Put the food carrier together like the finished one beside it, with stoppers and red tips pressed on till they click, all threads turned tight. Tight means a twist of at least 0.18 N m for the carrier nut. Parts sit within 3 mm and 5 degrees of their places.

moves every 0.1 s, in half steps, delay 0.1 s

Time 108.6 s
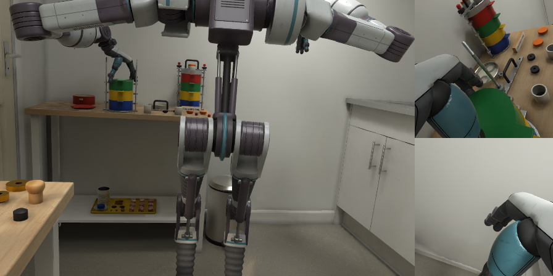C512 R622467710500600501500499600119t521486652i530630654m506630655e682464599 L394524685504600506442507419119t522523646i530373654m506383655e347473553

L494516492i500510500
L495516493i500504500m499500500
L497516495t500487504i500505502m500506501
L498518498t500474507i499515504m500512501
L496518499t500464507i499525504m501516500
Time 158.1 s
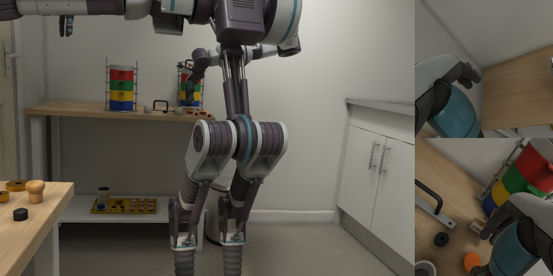C512 R479545703499600500479500598050t522523653i530593654m506594654e598463688 L343474638500600500547500412119t521523647i530360648m506360649e347461508

R500516500
R500532500
R500542500
R500542502
R500540500
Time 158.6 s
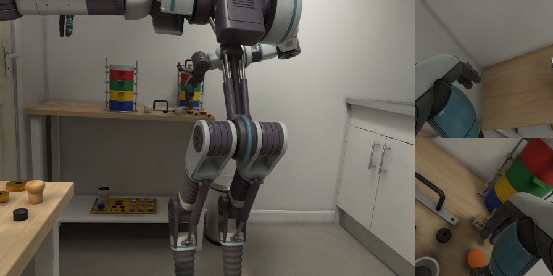C512 R479551703499600500479500598052t521521653i530594654m506594654e597468688 L343474638500600500547500412119t521523647i530360648m506360649e347461508

R500534500
R500518500
hold
hold
Rt500502500i500499500m500499500
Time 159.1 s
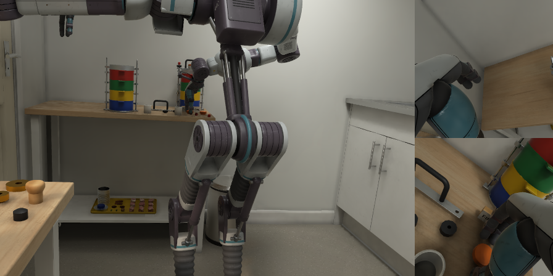C512 R479557703499600500479500598052t521521653i530594654m506594654e596470687 L343474638500600500547500412119t521523647i530360648m506360649e347461508

Rt500505500i500496500m500495500
Rt500509500i500492500m500492500
Rt500511500i500490500m500489500
Rt500510500i500489500m500489500
Rt500510500i500489500m500494500
Rt500498500i500501500m499500500
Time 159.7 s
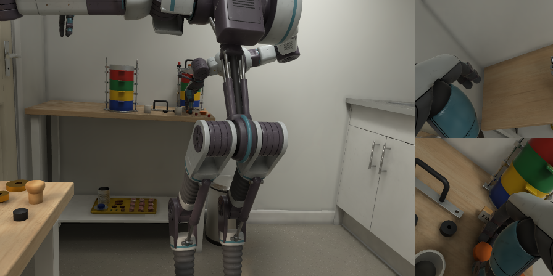C512 R479557703499600500479500598031t522531653i530584655m506582655e596470687 L343474638500600500547500412119t521523647i530360648m506360649e347461508

R500502500t500505498i500498499m500499499
Rt501512497i500494498m500497499
hold
Ri500492498m500495499
hold
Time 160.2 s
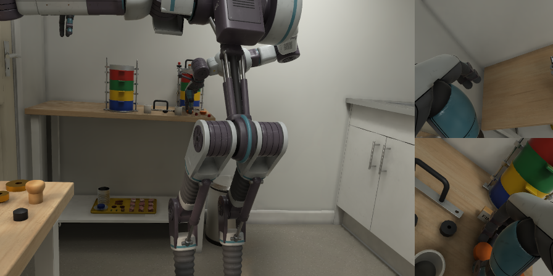C512 R479557703499600500479500598029t522533653i530583655m506582655e596470687 L343474638500600500547500412119t521523647i530360648m506360649e347461508

Rt501511497i500492498
hold
hold
R500496500
R500488500
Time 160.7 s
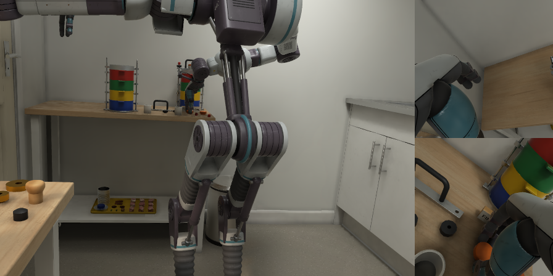C512 R479557703499600500479500598029t522533653i530583654m505582655e596470687 L343474638500600500547500412119t521523647i530360648m506360649e347461508

R498466500
R493446496
R470430487
R446430477
R417454467t501512498i499491498m501495498e415482524
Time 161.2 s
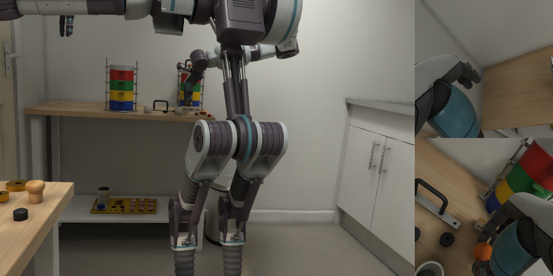C512 R474543701498600500479500598029t522533653i530583654m505582655e592464690 L343474638500600500547500412119t521523647i530360648m506360649e347461508

R400480461t501511498i499492498
R393498455
R393500455t501513497
R396500454t501515497i500491498
R396500454t501517496i500490497m500494498
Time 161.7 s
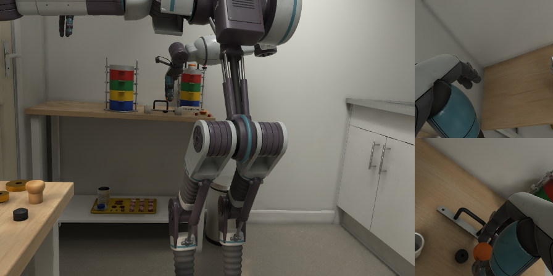C512 R447541690499600499479500598029t522533653i530583654m506581654e563466693 L343474638500600499547500412119t521523647i530360648m506360649e347461508

R395498456i500489497
R401502457500500500500
R429514470
R459526483
R487522493
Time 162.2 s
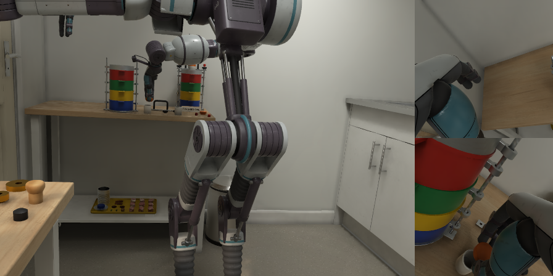C512 R426543681500600499479501598028t521533653i530582654m506581654e540470691 L343474638500600500547500412119t521523647i530360648m506360649e347461508

Rt501511498i499493499m500496499
R502500500
hold
R498500500t501515496i500490497m501494498
R498506498t502524493i500484495m501491497
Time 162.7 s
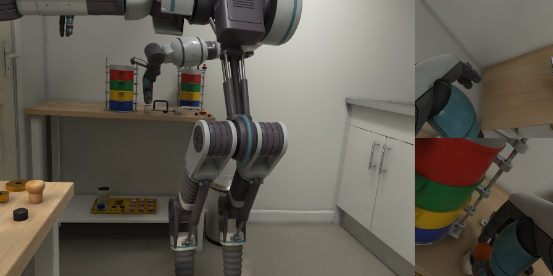C512 R426545681499600499479501598029t521533653i529583655m506581655e540471690 L343474638500600500547500412119t521523647i530360648m506360649e347462508

R501514496502500502500t503529491i500481494m501490496
R503518497t503531490i500480494m500488496
R502516498500500502500
R500510500
hold
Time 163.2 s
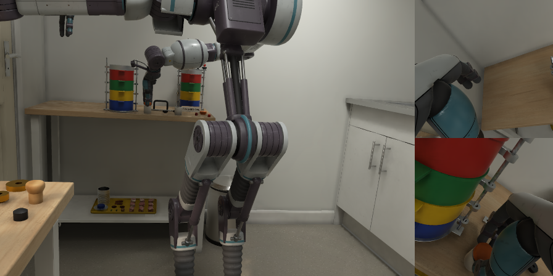C512 R426548680498600499479500598027t521533653i531581654m505581655e541473690 L343474638500600500547500412119t521523647i530360648m506360649e347462508

hold
hold
R500502500
R500508500
R500514500
R500518500t504535488i498479493m501487495
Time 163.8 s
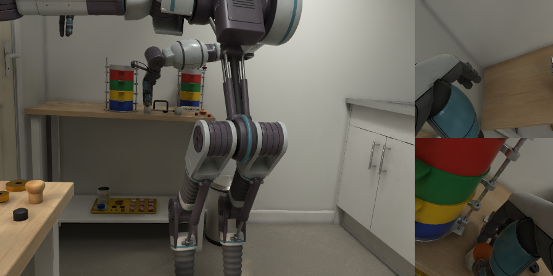C512 R426548680498600500479500598027t521533653i531581654m505581655e540473690 L343474638500600500547500412119t521523647i530360648m506360649e347461508

R500524500t505538485i498476491m501486494
R502528500t505542483i499473490m501485494
R502532500
R502534500
hold
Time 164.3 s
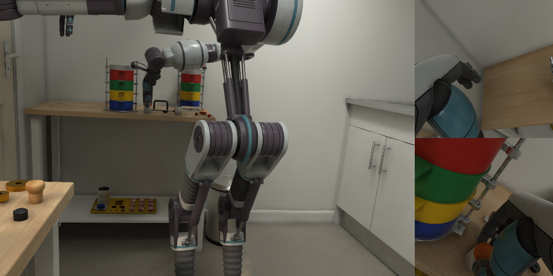C512 R426549680497600500479499598026t521534653i531581654m505580654e540474690 L344474637500600500547500412119t521523647i530360648m506360649e347462508

hold
R500478502t504539485i498475491m501486495
R502448502t504535488i499478493m501488496
R497414503t503532490i499480494m501489496
R500398498t503528491i500482494m501490496
R500384498t502521494i499487496m501492497
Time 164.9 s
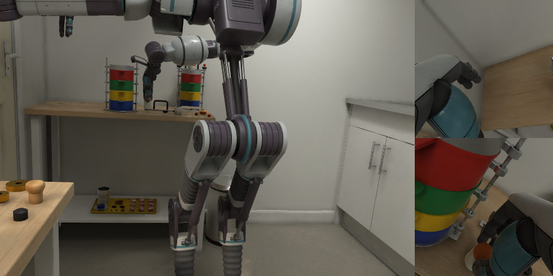C512 R426540681498600499479500598027t521534653i531581655m505581655e541468691 L343474638500600499547500412119t521523647i530360648m506360649e347462508

R500386500t502520494
R498388502t502522494i499486496
R498388502t502524493i499485495m500491496
R496388501t503525493i499484495e496444501
R490390498t502523494i499486496m500491497e490448500
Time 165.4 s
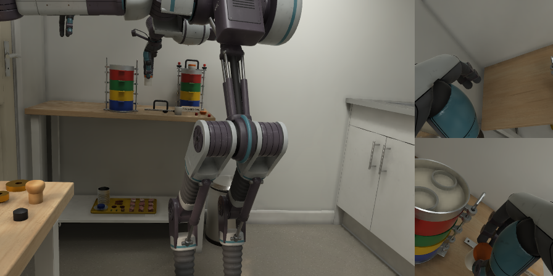C512 R425508681498600500479500598027t521533653i531581655m506581654e541449693 L343474638500600500547500412119t521523647i530360648m506360649e347461508

R468400495t502518496i499490497m501494498
R440416493
R412440490
R396470487
R391488486t502520495i499488497m500493498
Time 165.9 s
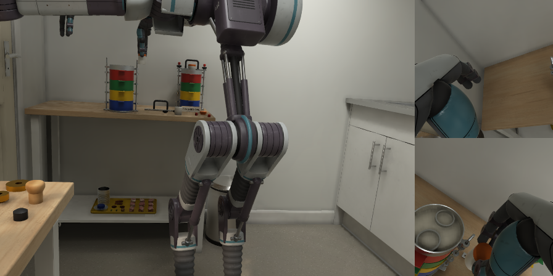C512 R412486679498600499479500598028t521532653i530581654m506581654e525438689 L343474638500600500547500412119t521523647i530360648m506360649e347462508

R398498487t502523493i499487496m500492497e410482463
R428516492t503525493i499485496m500491497e441476472
R464530496e471486485
R490528500t502524493 L502500500
Rt502521494i500486496m501492497
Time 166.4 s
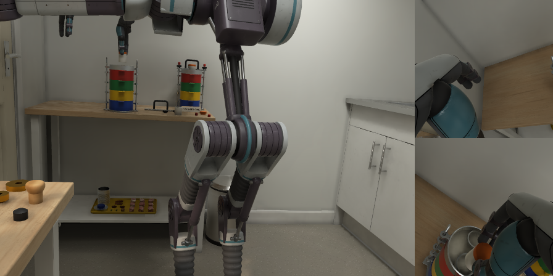C512 R393489677499600500479500598028t522533653i530582655m505581655e511435683 L343474638500600500547500412119t521523647i530360648m506360649e347462508

Rt501517496i500489497m501493498
R500502500
hold
hold
R500500500
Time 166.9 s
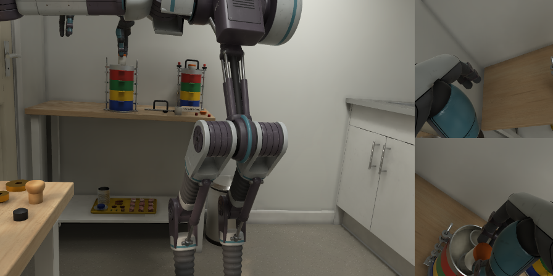C512 R393490677498600500479500598028t521533653i530582655m506581655e511435683 L343474638500600500547500412119t521523647i530360648m506360649e347461508

R500502500
hold
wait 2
R498502498
R499506496
R499510496
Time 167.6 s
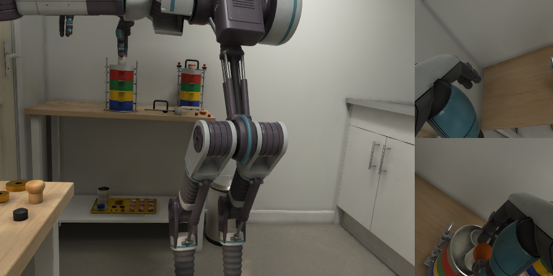C512 R393490676498600500479500598028t521533653i530582655m506581655e511435683 L343474638500600500547500412119t521523647i530360648m506360649e347461508

R501512496502498500500
R500512498
R500512500
R500512500
R500512500
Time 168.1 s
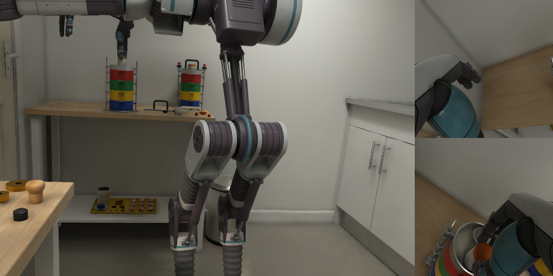C512 R393493676498600501478499598028t521533653i530582655m506581655e511437683 L343474638500600500547500412119t521523647i530360648m506360649e347461508

R500510500
R500508500
R500506500
R500506500
hold
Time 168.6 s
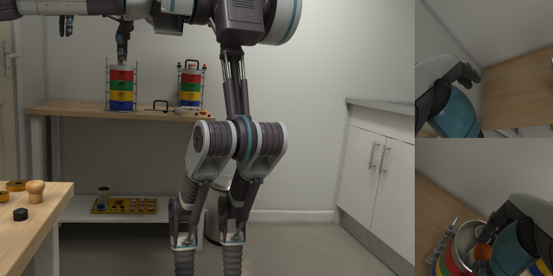C512 R393496676498600500478499598028t521533653i530582655m506581655e511438683 L343474638500600500547500412119t521523647i530360648m506360649e347461508

Rt501518495
Rt501521494i500488496m500492497
Rt502523494i499486496m500491497
Rt501515497i499491498m500494498
Rt500503500i500498500m500499500
Rt500499500i500501500m501501500
hold
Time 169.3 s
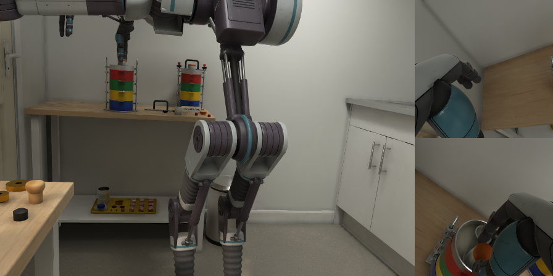C512 R393496676498600501478499598029t521532654i530582655m505581655e511438683 L343474638500600500547500412119t521523647i530360648m506360649e347461508

Rt500499500i500501500m500501500
Ri500501500m500501500
Rt500497500i500504500m500504500
Rt500493500i500508500m500510500
Rt500490499i500510499m500512499
Rt500493500i500508500
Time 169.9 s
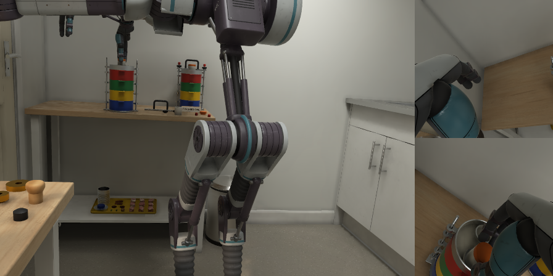C512 R393496676498600500478499598042t521526654i530589655m506589655e511438683 L343474638500600500547500412119t521523647i530360648m506360649e347462508

Rt500497500i499504500m500503500
hold
R502492500
R504468501
R519450506500496498500
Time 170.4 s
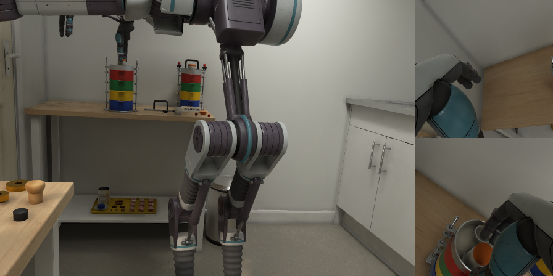C512 R393494676498600500478499598053t521521654i529595655m506594655e511437683 L343474638500600500547500412119t521523647i530360648m506360649e347462508

R556454515500490498500
R591474525500484500500
R611492533498480500500
R615504534498478500500
R611518533498478500500
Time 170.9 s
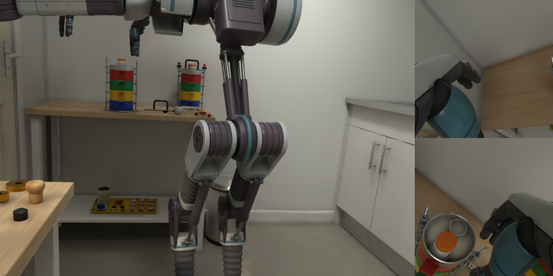C512 R412487681498600501467499594053t521521654i529595655m506594655e529433689 L343474638500600500547500412119t521523647i530360648m506360649e347462508

R606532530498480498500
R602548529498480498500
R599558526498482498500
R594566527498482500500
R592566527498482500500
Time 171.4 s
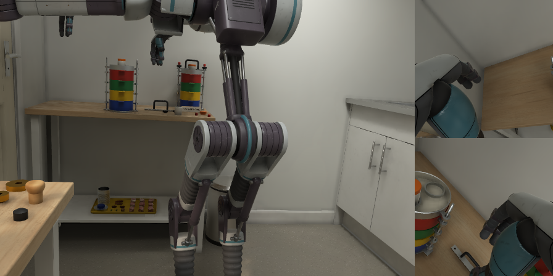C512 R439498688499600501450499587053t521521654i529595655m506594655e562439695 L343474638500600500547500412119t521523647i530360648m506360649e347462508

R593570525498482500500
R591568525500484500500
R591570525500484498500
R591570525498484498500
R590568527498482500500
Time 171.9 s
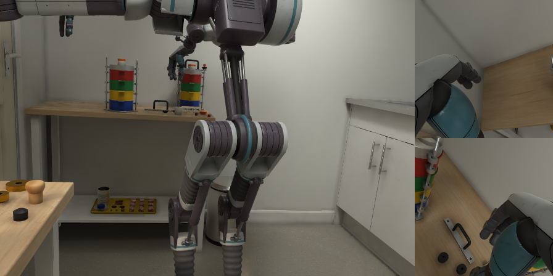C512 R462516695500600500437499578053t521521654i529595655m506594655e591449691 L343474638500600500547500412119t521523647i530360648m506360649e347462508

R592570527498482500500
R593568525500482500500
R591570525500484500500e592516455
R589568524500484500500e584508455
R581564522498486500500
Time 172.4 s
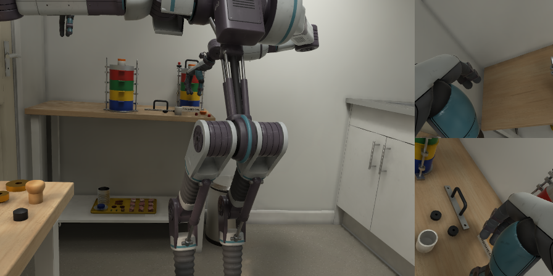C512 R486534701500600500426500567053t521521654i529595655m506594655e617456681 L343474638500600500547500412119t521523647i530360648m506360649e347462508

R560556516498490500500
R534542512500494500500
R514524503500496500500
R504508501
hold
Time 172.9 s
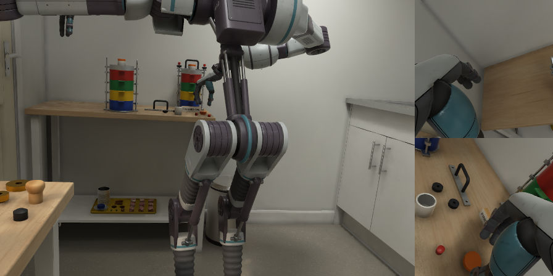C512 R497544704500600500421500561053t521521654i529595655m506594655e628459674 L343474638500600500547500412119t521523647i530360648m506360649e347461508

hold
hold
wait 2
R500498500
hold
hold
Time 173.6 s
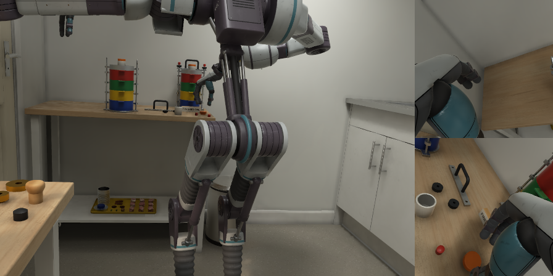C512 R497544704500600500421500561053t521521654i529595655m506594655e629459674 L343474638500600500547500412119t521523647i530360648m506360649e347461508

hold
R497514503
R495530505
R497544503
R500546502
R500544500
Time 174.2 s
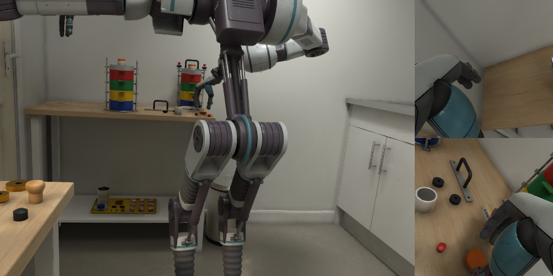C512 R497551705500600499421500561053t521521654i529595655m506594655e627462674 L343474638500600500547500412119t521523647i530360648m506360649e347461508

R500538500
R500522500502500500500
hold
hold
Rt500504500i500498500m500498500
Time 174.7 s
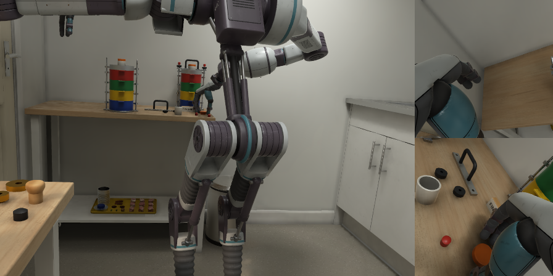C512 R496557705500600500421500561052t521521654i529594655m506594655e626466674 L343474638500600500547500412119t521523647i530360648m506360649e347461508

Rt500507500i500495500m500494500
Rt500510500i500491500m500491500
Rt500512500i500489500m500489500
Rt500512500i500489500m500489500
Rt500505500i500495500m500494500
Rt500502499i500498499m500499499
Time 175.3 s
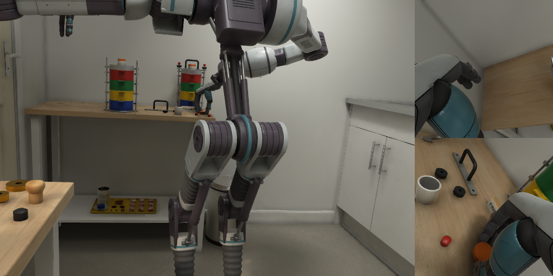C512 R496556705500600500421500561030t521532654i529584655m505582655e626466674 L343474638500600500547500412119t521523647i530360648m506360649e347461508

Rt501508497i500495498m500498498
Rt502515496i500491498m501496498
Rt502520495i500488497m501494498
hold
Ri500488497m500494498
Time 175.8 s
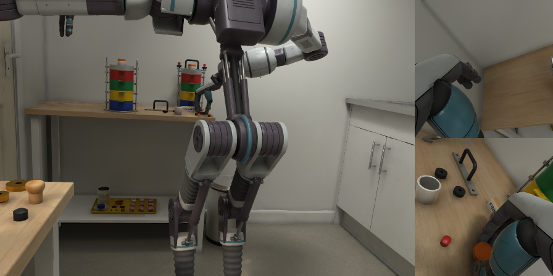C512 R496557705500600500421500561028t521533653i530583655m506581654e626466674 L343474638500600500547500412119t521523647i530360648m506360649e347461508

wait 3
R500496500
R498488500
R494468499
R487452493e496472507
R459450474
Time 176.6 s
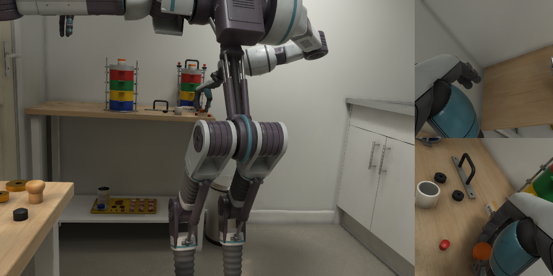C512 R496552705499600500421499561028t521533653i530583655m506581654e626465674 L343474638500600500547500412119t521523647i530360648m506360649e347461508

R429458453
R411470441
R405476440e419508541
R407478440500498500500
R414480444
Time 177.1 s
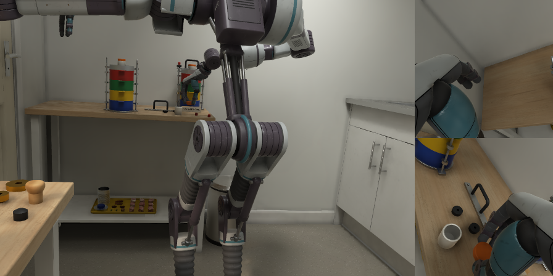C512 R476543692500600500421500561028t521533653i530583655m506581654e613464682 L343474638500600499547500412119t521523647i530360648m506360649e347461508

R436498457
R461516475
R484518490
hold
hold
